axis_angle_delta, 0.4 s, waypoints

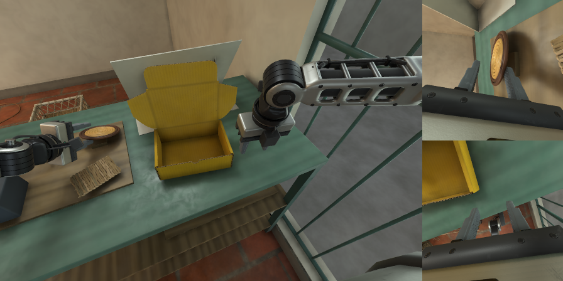R 396 -189 954, 17 0 -99, 0 -100 0, 50. L 594 286 903, 80 -28 -52, -49 17 -85, 46. Base. Head -12 49. Camera 117 -16 1330, 65 -14 -75, -21 -98 0

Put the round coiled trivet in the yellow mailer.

left position: 0.0 0.0 0.0; rotation: -0.58 -0.78 0.24 0.1; gripper: 3.4
base: 0.0 0.0 0.0
